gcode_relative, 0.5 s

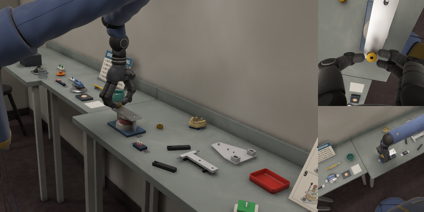R 614 -39 902, 0 0 -100, -97 -24 0, 30, tips 0 -27 159, 15 26 160, -15 26 160. Camera -23 -1301 1413, 52 78 -34, 84 -54 4

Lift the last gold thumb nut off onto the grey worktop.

G91 G1 X-1.1 Y-2.2 Z-0.5 A0.1 B-0.3 C-53.1 S30.0
